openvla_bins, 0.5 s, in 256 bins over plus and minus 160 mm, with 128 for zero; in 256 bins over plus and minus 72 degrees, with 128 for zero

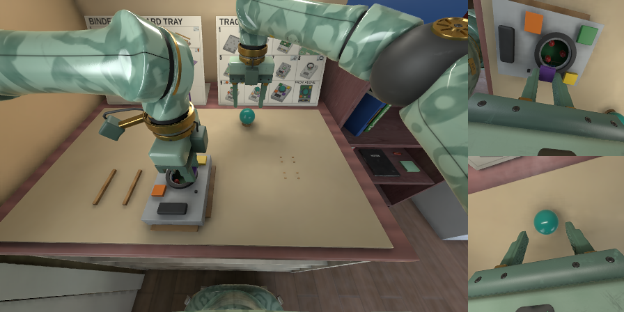R 44 -164 481, 0 63 78, 100 1 -1, 66. L -91 30 335, 0 62 78, 5 -78 62, 24. Base. Head 0 51. Camera 363, 0 -63 -78

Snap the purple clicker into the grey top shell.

128 128 128 128 128 128 154 135 149 120 128 127 127 1 128 128 128 128 128
